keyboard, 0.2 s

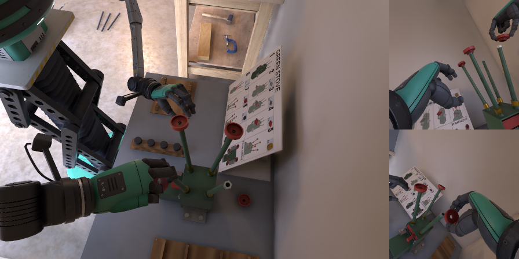R -67 475 154, 40 90 20, 85 -44 28, 36, tips 15 20 124, 24 71 125, 6 72 125, -10 43 56, -22 41 51. L -17 612 388, 65 30 -70, -37 93 5, 54, tips 15 -12 124, 24 -81 125, 6 -81 125, -10 -40 66, -21 -39 60. Base. Camera 883, 2 87 49, 100 -2 0

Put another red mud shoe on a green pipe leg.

R> d15 f2 w2 i1 l1 x15 L> x1
